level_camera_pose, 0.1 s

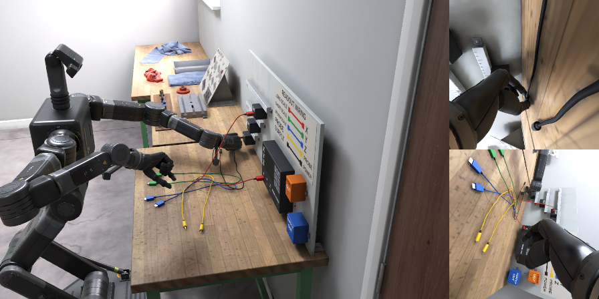R -203 716 1215, 70 71 -13, 19 0 98, 19, tips 15 23 124, 15 71 126, 7 44 74, -10 41 66, -21 39 59. L 19 897 1817, 3 61 79, -99 10 -3, 3, tips 12 -33 125, 16 -58 127, 6 -44 75, -10 -40 66, -21 -39 59. Base. Camera 908, -1 44 90, 100 3 0
R449679554570571487519500598019t500500500i500500500m500500500r500500500l500500500 L505724704503561579401510497003t500500500i500500500m500500500r500500500l500500500 B500500500

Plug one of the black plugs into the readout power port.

Rt500501500m500500499 L504725704503562579400509497000t504484495i503518493m500500497r500500497l500500497
